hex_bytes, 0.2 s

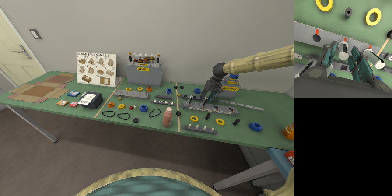R 446 486 561, 0 100 0, -98 0 19, 44. Base. Camera 1455, 0 65 76, 100 0 0

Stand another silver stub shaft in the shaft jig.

7EC7FA7057FB8057E39B7800800800
